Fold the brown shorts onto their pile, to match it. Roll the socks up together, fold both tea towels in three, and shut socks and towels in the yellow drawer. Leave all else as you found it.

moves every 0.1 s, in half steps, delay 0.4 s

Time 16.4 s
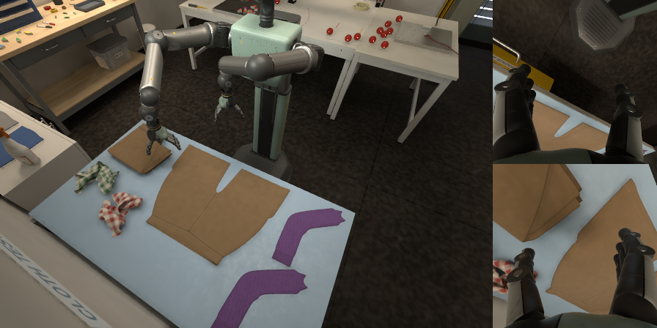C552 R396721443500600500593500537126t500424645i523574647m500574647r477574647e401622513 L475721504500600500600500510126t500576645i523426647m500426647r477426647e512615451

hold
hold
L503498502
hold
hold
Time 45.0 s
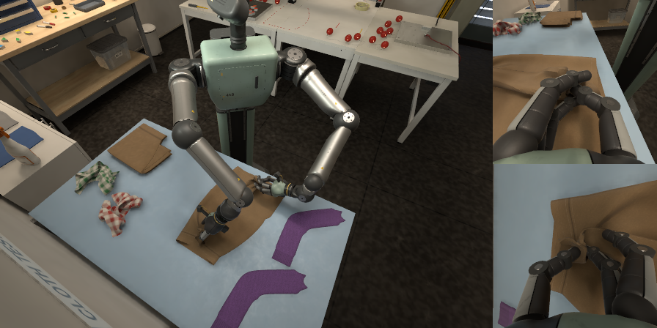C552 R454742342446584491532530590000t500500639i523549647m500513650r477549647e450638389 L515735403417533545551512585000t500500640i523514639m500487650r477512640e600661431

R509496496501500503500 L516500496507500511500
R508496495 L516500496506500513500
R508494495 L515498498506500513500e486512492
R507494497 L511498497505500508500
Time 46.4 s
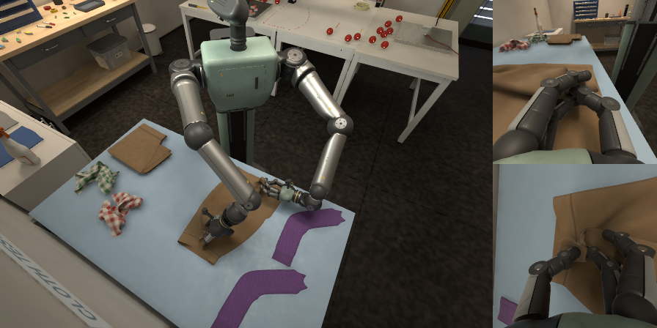C552 R459741339443582492531530590000t500500639i523549647m500513650r477549647e458642391 L522735400413514548549512586000t500500640i523514639m500487650r477512640e595665429

Rt500478500i500507499m500516499r500507499
Rt500496500i500507500m500506502
Ri500504500r500504500
Rt500505501
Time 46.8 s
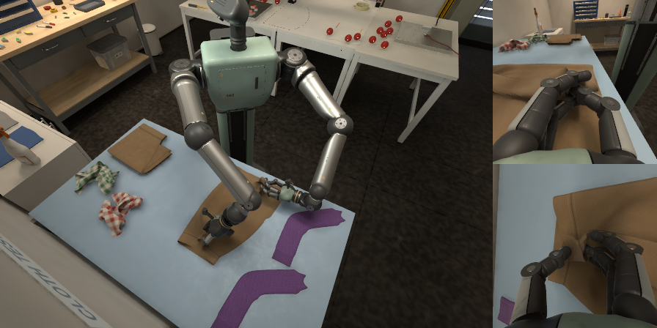C552 R459741339443582492531531590051t500464645i523531646m500532645r477531647e458642391 L522735400413514548549512586000t500500640i523514639m500487650r477512640e595665429

hold
Rt500502500m500499500
hold
hold
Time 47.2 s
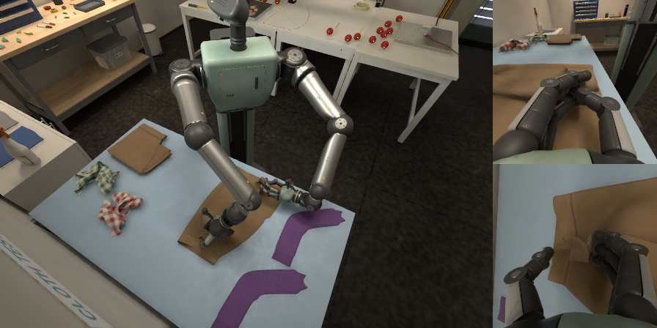C552 R459741339443582492531531590063t500458645i523537646m500539646r477537646e458642391 L522735400413514548549512586000t500500640i523514639m500487650r477512640e595665429

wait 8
R502484504500500496500
R507470504499502490500e484466495
R508460507498504485500
R506458513500504481500
R506460518500502477500e440448492
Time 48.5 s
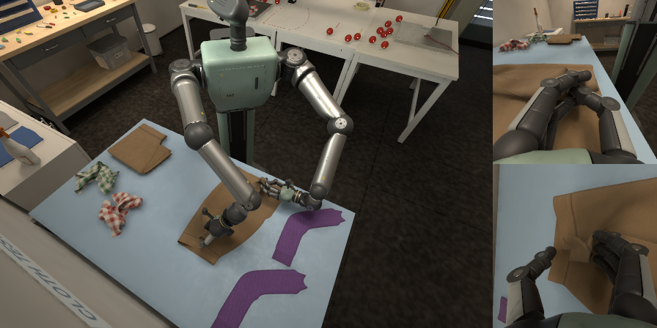C552 R459740339444583492531530590060t500461645i523537646m500538646r477537646e457641391 L522735400413514548549512586000t500500640i523514639m500487650r477512640e595665429

R501466522499502474500e435442496
R496470530499504474500
R490472536500504472500
R484476542500502472500
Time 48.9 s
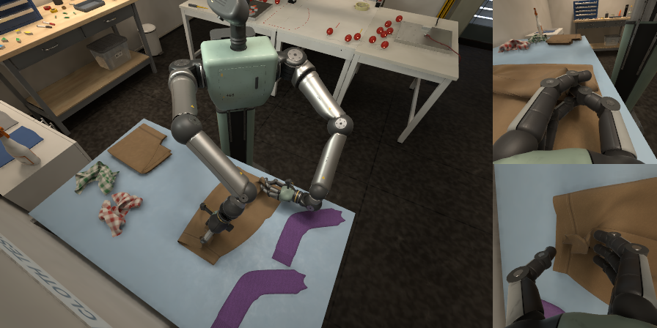C552 R461732341456589492537526589060t500461645i523537646m500538646r477537646e446629389 L522735400413514548549512586000t500500640i523514639m500487650r477512640e595665429

R478478548500502472500
R475482557502502473500
R474488559502502473500 L501498503
R476492551502502478500
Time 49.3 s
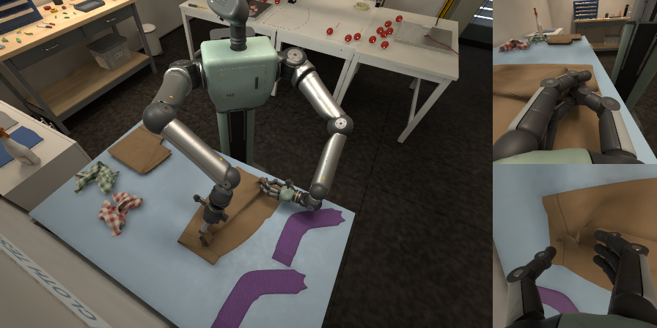C552 R460726348474596492543519588060t500461645i523537646m500538646r477537646e426619390 L522735400413514548549512586000t500500640i523514639m500487650r477512640e595665429

R480496537501502487500
R490496520500500493500
hold
hold
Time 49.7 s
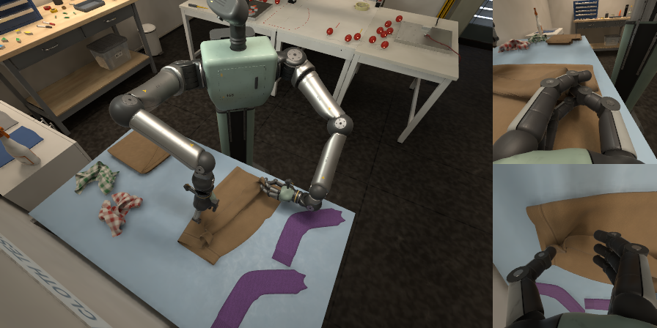C552 R455723360493599493547510588060t500461645i523537646m500538646r477537646e402618396 L522735400413514548549512586000t500500640i523514639m500487650r477512640e595665429

hold
Ri500501500
Rt500495502i500511502m500505502r500509501
Rt500483504i500529501m500517503r500527501
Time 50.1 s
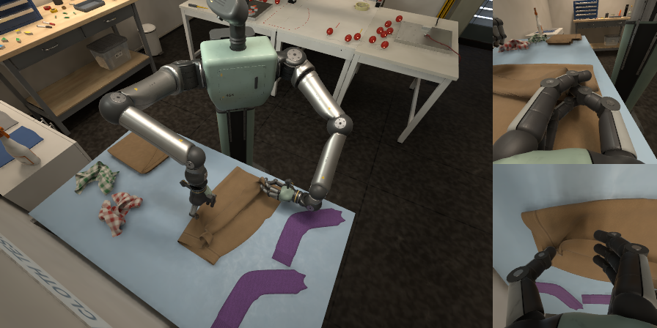C552 R454723362496600492548509588060t500461645i523537646m500538646r477537646e398618398 L522735400413514548549512586000t500500640i523514639m500487650r477512640e594665429

Rt500474502i500547493m500528501r500544496
Rt500471499i500544488m500529498r500548487
Ri500533486m500521497r500535485
Ri500518489r500517490
Rt500491497i500510493m500504499r500511492
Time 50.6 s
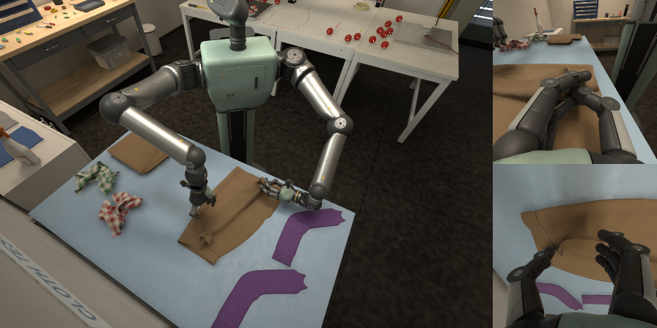C552 R454723362496600492548509588079t500452648i523556649m500548649r477554649e398618398 L522735400413514548549512586000t500500640i523514639m500487650r477512640e594665429

Rt500495499i500508494r500508494
Rt500499499m500498500
R501498498500494500500t500505500m500495500r500503497
R500498493503486499500t500509500m500492500
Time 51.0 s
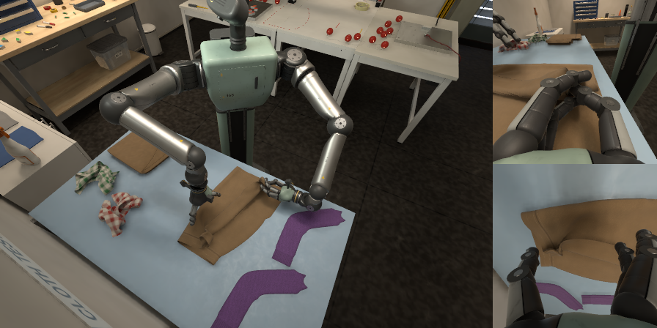C552 R454723362496600492548509588126t500429646i523596634m500574647r477595635e398618398 L522735400413514548549512586000t500500640i523514639m500487650r477512640e594665429

R500500488503476499500t500510500m500490500
R500500484503470499500t500510499m500489500
R500498484503468499500t500508499m500489500
R500498484503470499500t500506500m500489500
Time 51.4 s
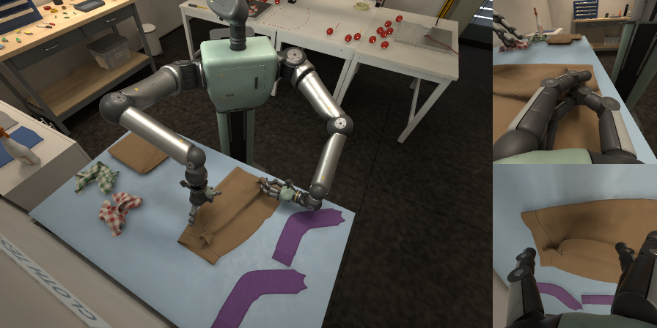C552 R454723361496600493545508589124t500429646i523603629m500570647r477602630e398618398 L522735400413514548549512586000t500500640i523514639m500487650r477512640e594665429

R499498486502468501500t500506500m500489500
R499498486502468501500t500506500m500489500
R500498484503470499500t500507500m500489500
R500498484504470500500t500508500m500488500
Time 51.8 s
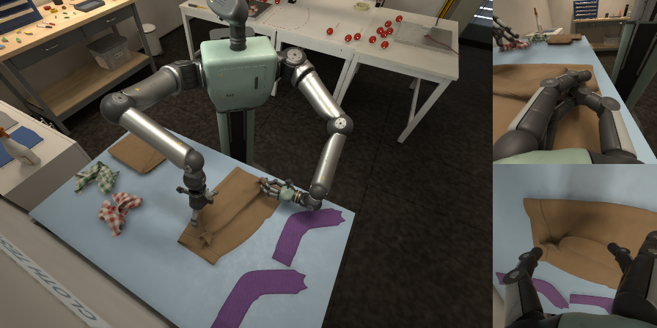C552 R454723357498600495524506597099t500440645i523603629m500557647r477602629e399618397 L522735400413514548549512586000t500500640i523514639m500487650r477512640e594665429

R499498483504468500500t500509500m500489500e514510492
R499498483503468499500t500509500m500495500e507520492
R498500485503470499500t500509500m500496500e511512493
R499498486503470499500t500509500
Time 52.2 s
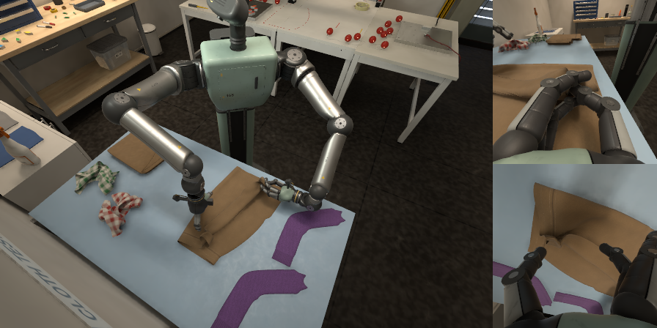C552 R454723354499600496501504600080t500446645i523603629m500544647r477602629e402617396 L522735400413514548549512586000t500500640i523514639m500487650r477512640e594665429

R499498486502468501500t500509500
R499498486502468501500t500500499m500498500
R499500486500468500500t500506499i500499501m500487498r500499502e514512492
R500504484500468500500t500501500i500500499m500499500r500501500e511516493
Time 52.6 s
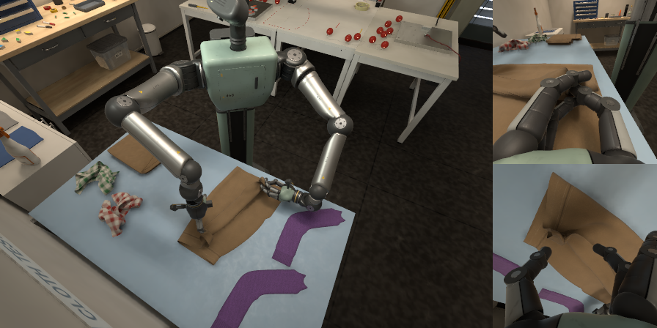C552 R454723349500600500474500597062t500456646i523603629m500536647r477602629e404619395 L522735400413514548549512586000t500500640i523514639m500487650r477512640e595665429

R498506485500470500500t500501500m500501500e514514492
R498506485500470500500t500503500m500506501e519508492
R499510486500470500500i500504496
R499510486500468500500i500504496m500502500
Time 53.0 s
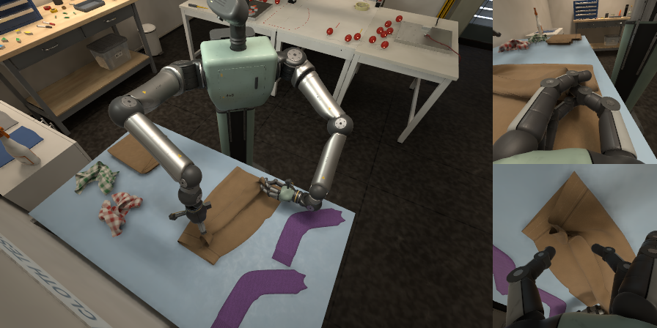C552 R454724346500600500454500589051t500460645i523602630m500529646r477602629e406620394 L523735400413514548549512586000t500500640i523514639m500487650r477512640e595665429

R499512486500468500500e514520492
R497514486500468500500e511522493
R497514486500468500500e516514493
R499512486498470499500e519514492
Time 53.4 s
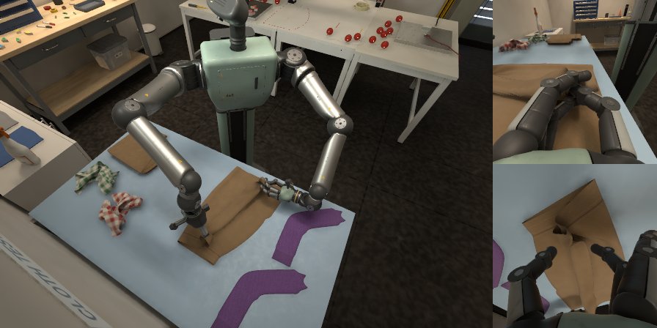C552 R453726341500600501432499573053t500463645i523600632m500534647r477602630e409621393 L522735400413514548549512586000t500500640i523514639m500487650r477512640e595665429

R500510488498476499500e513518494
R499508495500484500500e510520495
R498504499500492500500e509512496
Ri500504496e507508497
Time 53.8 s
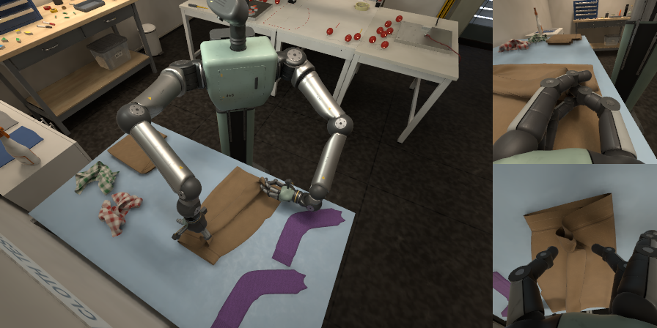C552 R453729338500600501418500557053t500464645i523599632m500534647r477602630e411625392 L522735400413514548549512586000t500500640i523514639m500487650r477512640e595665429

R501496503
hold
hold
Ri500504496
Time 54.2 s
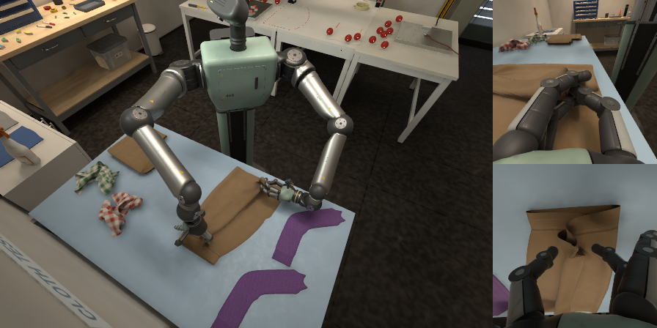C552 R453731337500600500412500548053t500464645i523599632m500534647r477602630e412627391 L522735400413514548549512586000t500500640i523514639m500487650r477512640e595665429

R501498503
hold
R502498504i500504496
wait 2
Ri500504496
R499502502
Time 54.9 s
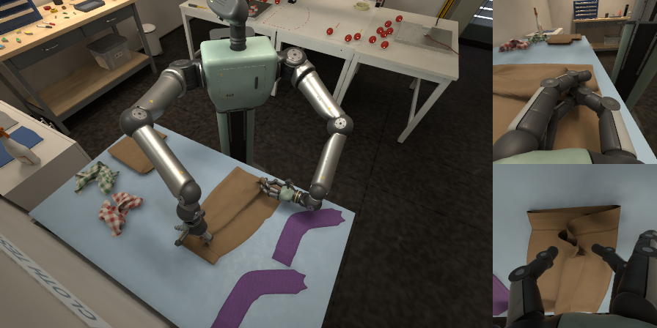C552 R453731337500600500413500548053t500464645i523598633m500534647r477602630e412627391 L522735400413514548549512586000t500500640i523514639m500487650r477512640e594665429

R499510502
R499520502
R499526502i500504496
R498530503499500502500
R498530503
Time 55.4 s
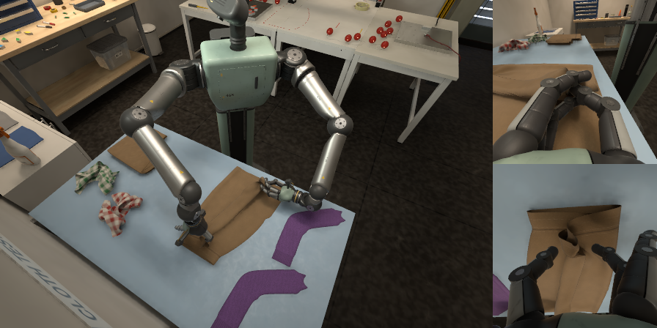C552 R453731337500600500413500548053t500464645i523598633m500534647r477602630e412628391 L522735400413514548549512586000t500500640i523514639m500487650r477512640e594665429

R499526502
R499520502i500504496
R500512504
hold
